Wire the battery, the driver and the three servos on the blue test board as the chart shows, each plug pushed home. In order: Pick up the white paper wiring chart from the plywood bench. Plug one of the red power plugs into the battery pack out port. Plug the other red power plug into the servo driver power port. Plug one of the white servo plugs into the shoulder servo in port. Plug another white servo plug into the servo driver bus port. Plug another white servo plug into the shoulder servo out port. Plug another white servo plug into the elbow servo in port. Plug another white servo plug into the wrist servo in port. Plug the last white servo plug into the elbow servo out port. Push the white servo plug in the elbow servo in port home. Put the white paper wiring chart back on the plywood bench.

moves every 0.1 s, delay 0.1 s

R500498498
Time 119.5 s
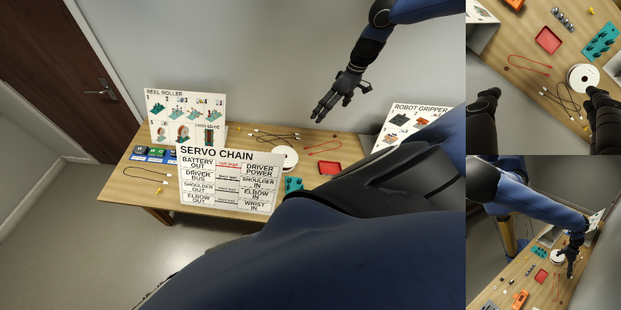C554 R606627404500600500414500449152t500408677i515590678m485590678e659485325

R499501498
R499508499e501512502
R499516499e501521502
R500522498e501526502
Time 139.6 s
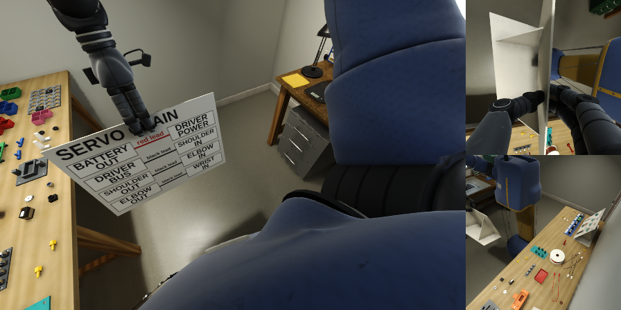C554 R441582333516595474549469419000t500493674i515511677m485512678e533473384

R508532499
R510542500e500526515
R513557500e498534518
R516568500e497542520
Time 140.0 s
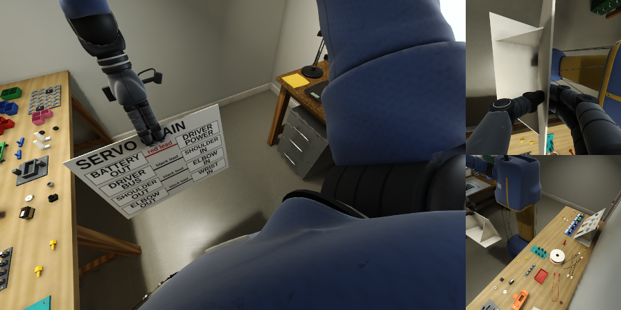C554 R445595333516595473549469419000t500493674i515511677m485512678e532481389

R517574500e497548521
R518575500e497550520
R518575500e497551518
R518575501e497551515
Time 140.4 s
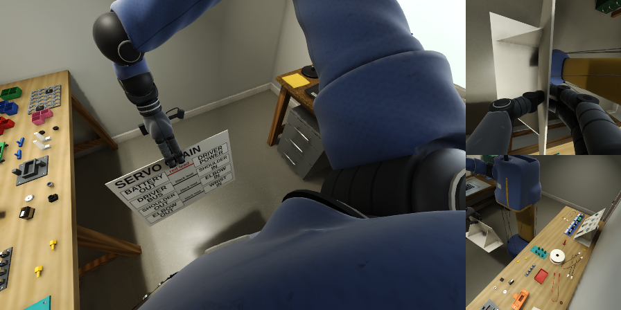C554 R452627334517595473549468419000t500493674i515511677m485512678e529500397

R518574501t500519490e498553513
R518574501e500554512
R518574501e500555509
R518575501e500555507
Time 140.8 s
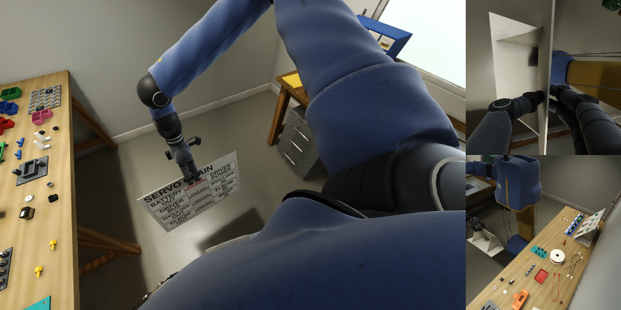C554 R459660335516595473549468419000t500493675i515511677m485512678e527523403

R518575501
R518575501e502555503
R518575501e500555500
R518574501502500500500e501555498
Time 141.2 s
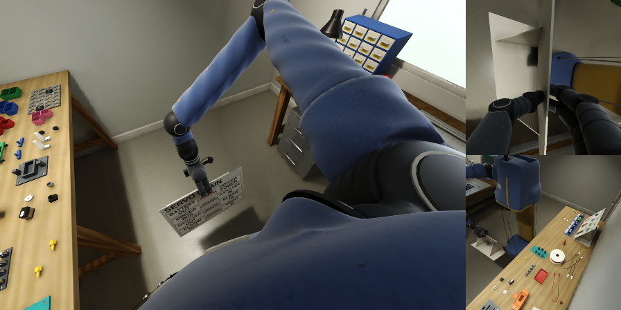C554 R467694335516595472549468419000t500493675i515511677m485512678e526547405

R518573502e503554496
R517574501e503553494
R516575501e502554491
R514574501e500554488
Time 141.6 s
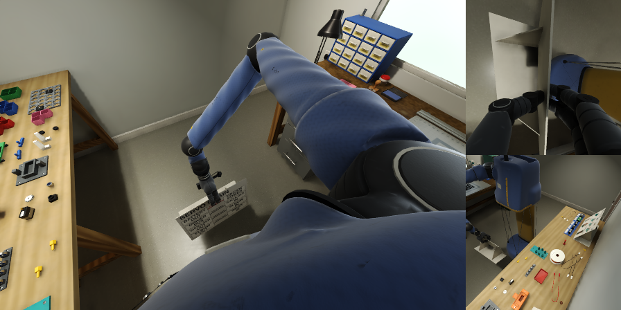C554 R474727336517595473549468419000t500493675i515511677m485512678e526571403

R512574502e498553486
R510575501e496554483
R508576501e494555479
R506575501e491554475
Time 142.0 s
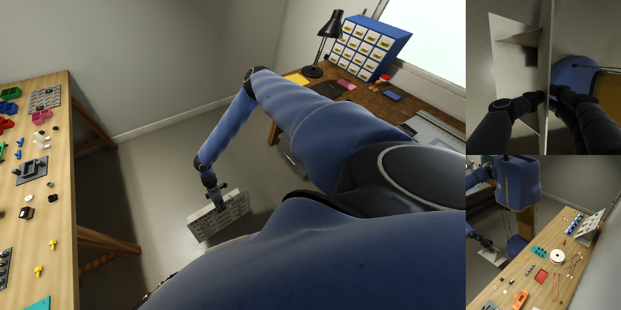C554 R480761337517595473549468419000t500493675i515511677m485512678e524595397

R504576500e489556471
R501574500
R500566500i500476487m500479490e501558465
R499555501e514557464
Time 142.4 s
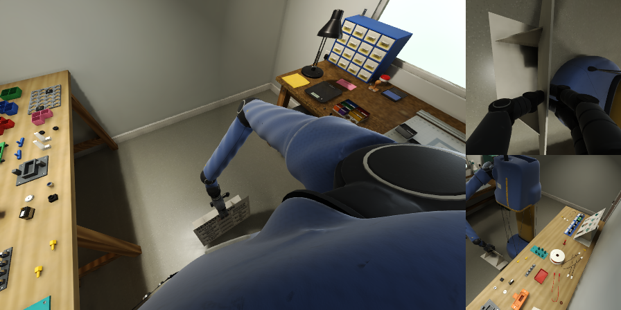C554 R482795337517595472549468419000t500492675i515511677m485512678e518619384

R500544500e516550466
R500535500e512541470
R499525500e509531476
R498516501e507523482
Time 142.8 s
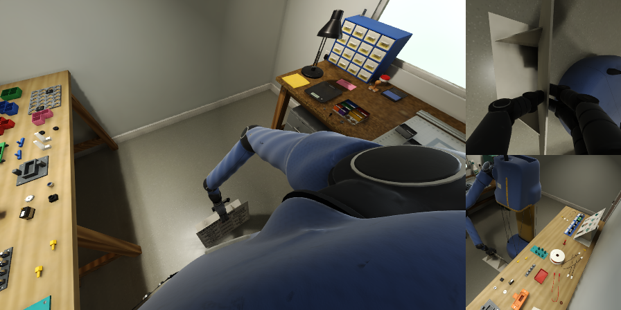C554 R482816337517595473549468419000t500492675i515511677m485512678e523641370

R494509508e503515486
R491505515e494509490
R488507521e484509489
R486509525e477509487
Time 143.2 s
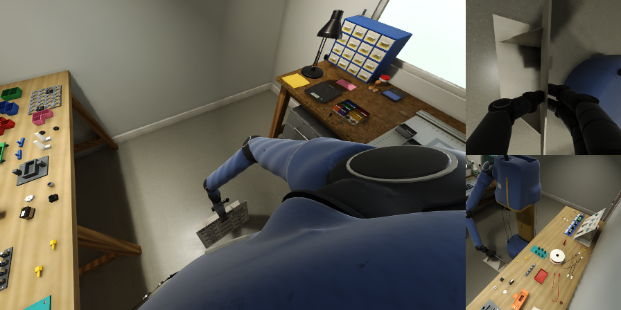C554 R480822341516595473549469418000t500492675i515511677m485512677e524647364

R486510524
R488510522
R490509518
R492506513
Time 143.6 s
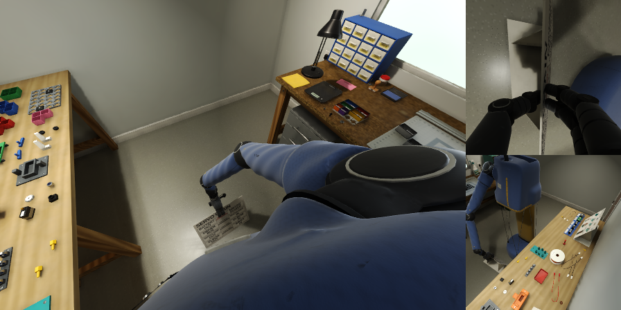C554 R474826351516595473549468419000t500491675i515510677m485511677e514651357

R495502507
R497500503
hold
hold
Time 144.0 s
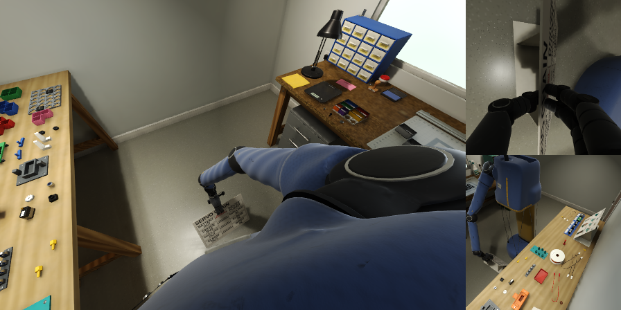C554 R472828354516595473549468419000t500491675i515510677m485511677e510652354

Rt500517492i500483492m500485493
Rt500506499i500491497m500493498
Rt500477509i500520508m500524508
R499501500t500440508i500558507m500549508
Rt500424501i500571502m500566502
